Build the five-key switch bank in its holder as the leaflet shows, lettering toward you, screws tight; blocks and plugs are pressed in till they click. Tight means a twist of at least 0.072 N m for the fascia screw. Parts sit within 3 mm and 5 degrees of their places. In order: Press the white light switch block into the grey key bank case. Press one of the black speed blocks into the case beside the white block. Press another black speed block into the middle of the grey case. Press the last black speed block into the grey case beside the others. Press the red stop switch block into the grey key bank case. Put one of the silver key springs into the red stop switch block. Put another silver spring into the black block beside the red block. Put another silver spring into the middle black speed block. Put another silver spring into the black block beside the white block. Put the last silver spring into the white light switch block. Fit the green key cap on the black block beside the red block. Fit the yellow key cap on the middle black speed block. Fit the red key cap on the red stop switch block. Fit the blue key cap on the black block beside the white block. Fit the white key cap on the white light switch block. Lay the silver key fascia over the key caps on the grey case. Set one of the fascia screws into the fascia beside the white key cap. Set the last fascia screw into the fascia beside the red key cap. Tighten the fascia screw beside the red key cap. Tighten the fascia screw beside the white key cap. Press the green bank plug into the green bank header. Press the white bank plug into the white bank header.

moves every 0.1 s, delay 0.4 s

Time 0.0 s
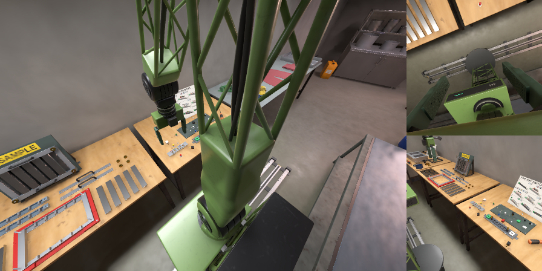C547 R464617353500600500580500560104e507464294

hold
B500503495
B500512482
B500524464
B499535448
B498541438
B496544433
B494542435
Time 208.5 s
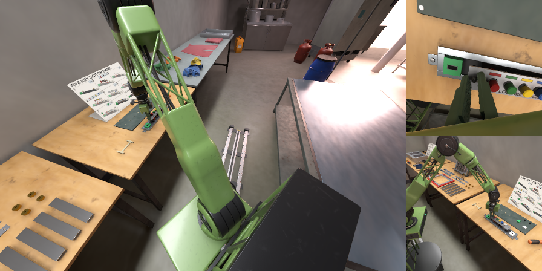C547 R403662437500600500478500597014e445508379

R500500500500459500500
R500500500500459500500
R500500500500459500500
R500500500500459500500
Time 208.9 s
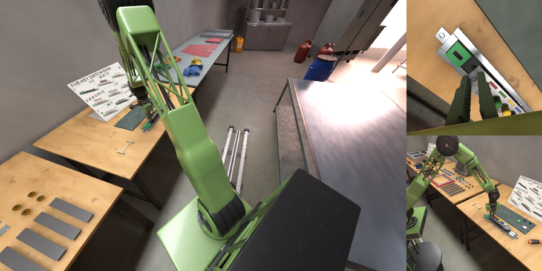C547 R403662437500600500425500566014e445508379

R500500500500458500500
R500500500500461500500
R500500500500476500500
R500500500500491500500
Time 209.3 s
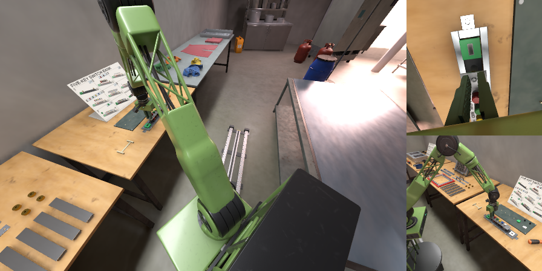C547 R403662437500600500401500512014e445508379

hold
hold
R500500500500518500493
R500500500500535500500
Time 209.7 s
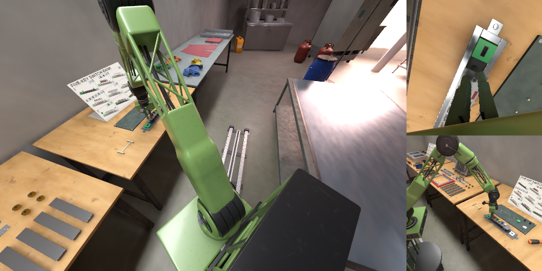C547 R403663437500600500408500461014e445508379

R500500500500541500500
R500500500500541500500
R500500500500542500500
R500500500500542500497
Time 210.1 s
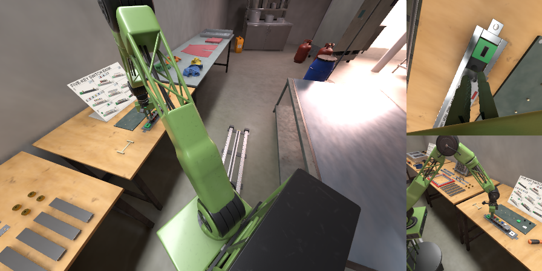C547 R403662437500600500405500469014e445508379

R500500500500541500500
R500500500500541500500
R500500500500541500500
R500500500500542500500
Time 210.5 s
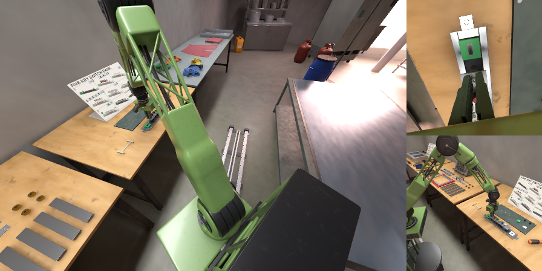C547 R403662437500600500404500529008e445508379

R500500500500542500500
R500500500500541500500
R500500500500541500500
R500500500500541500500
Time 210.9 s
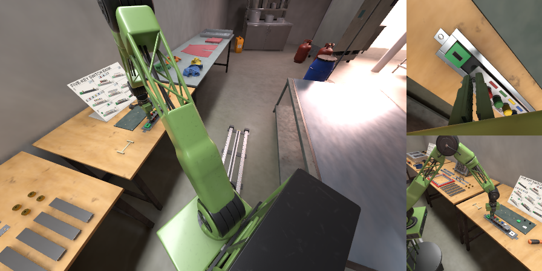C547 R403663437500600500438500579008e445508379

R500500500500542500500
R500500500500542500500
R500499500500541501500
R500499500500541501500
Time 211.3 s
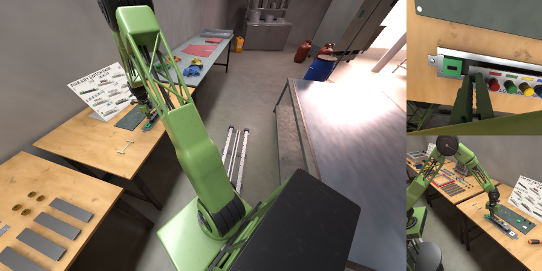C547 R403663437500600500495500600008e445508379

R500500500500541500500
R500500500500542500500
R500499500500542500500
R501499500500541500500
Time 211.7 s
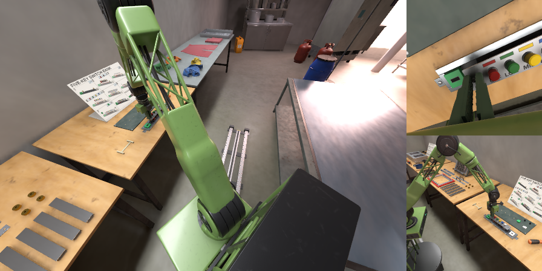C547 R403663437500600500554500584008e445508379

R500500500500541500500
R500500500500541500500
R500500500500542500500
R500499500500542500500
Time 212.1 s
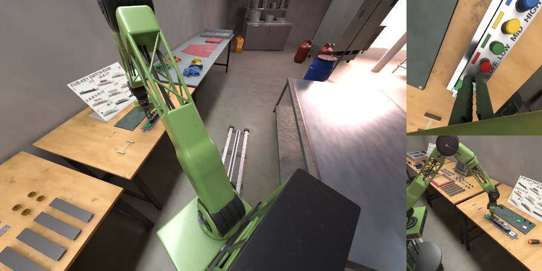C547 R403662437500600500593500537008e445508379

R500499500500541501500
R500500500500541501500
R500500500500541500500
R500500500500542500500
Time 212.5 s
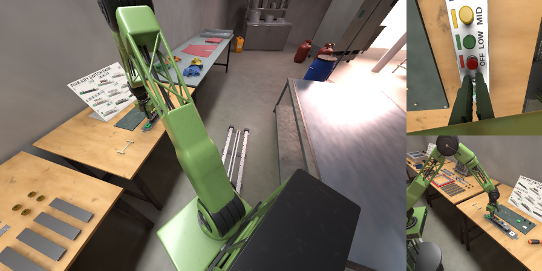C547 R403663437500600500597500477008e445508379

R500499500500542500500
R500499500500541500500
R500500500500541500500
R500500500500541500500
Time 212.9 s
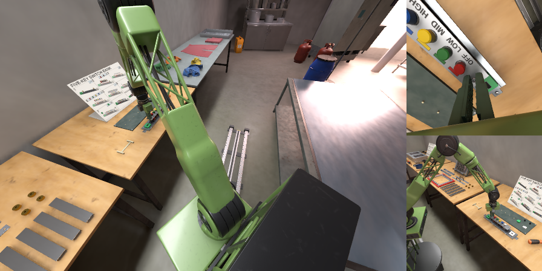C547 R403663437500600500566500425008e445508379

R500499500500542500500
R500499500500542500500
R500499500500541500500
R500500500500538500500
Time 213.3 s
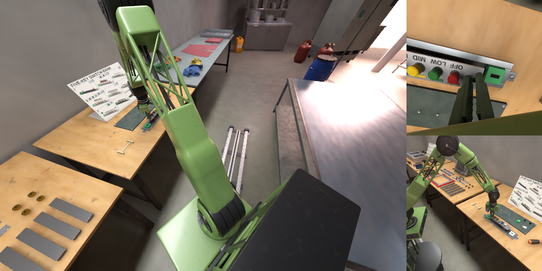C547 R403663437500600500511500401008e445508379

R500500500500524500500
R500500500501509500500
hold
R500499500500500500500
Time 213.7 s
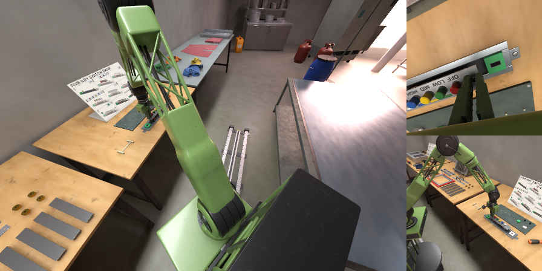C547 R403662437500600500451500413008e445508379

hold
R500499500500497500506
R500500500500483500500
R500499500500467500500
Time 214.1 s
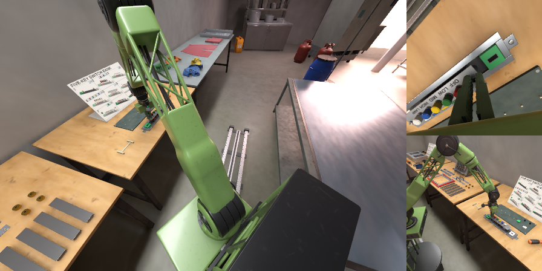C547 R403663437500600500433500425008e445508379

R500500500500460500500
R500500500500459500500
R500500500500459500500
R500499500500458500500
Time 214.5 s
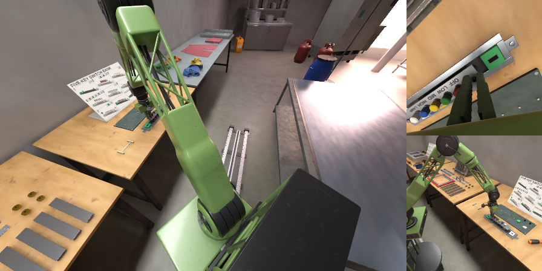C547 R403662437500600500441500419014e445508379

R500499500500458500500
R500500500500459500500
R500500500500459500500
R500500500500458500500
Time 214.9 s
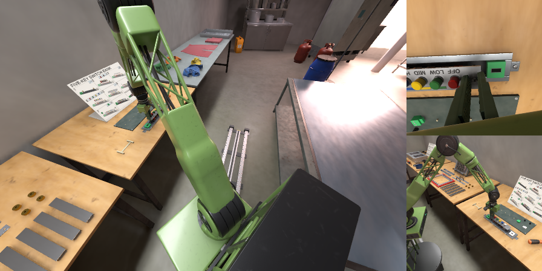C547 R403662437500600500498500400014e445508379

R500500500500458500500
R500500500500459500500
R500500500500459500500
R500500500500459500500
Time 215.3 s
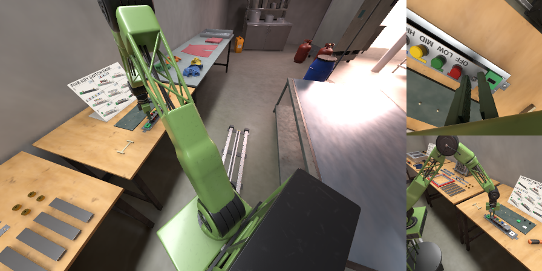C547 R403662437500600500556500417014e445508379

R500500500500459500500
R500500500500458500500
R500500500500458500500
R500500500500459500500
